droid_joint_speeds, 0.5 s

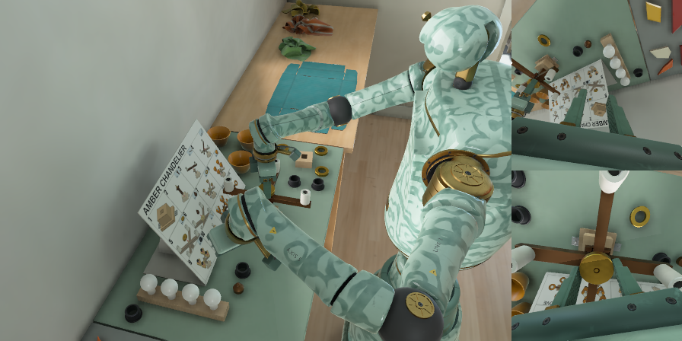R joints 64 2 -59 74 99 -133 85, 499 4 154, 0 0 -100, -37 93 0, 51. L joints 103 80 -88 108 124 -83 9, 480 366 325, 36 -32 -88, 68 74 1, 32. Torso joints 358. Base. Camera 247 920 1047, 22 -72 -66, -96 -27 -3

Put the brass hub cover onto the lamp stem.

[-0.05, 0.00, 0.00, -0.03, -0.09, 0.07, -0.07, 0.63, 0.00, 0.00, 0.00, 0.00, 0.00, 0.00, 0.00, 0.71, 0.000, 0.000, 0.000, 0.000]
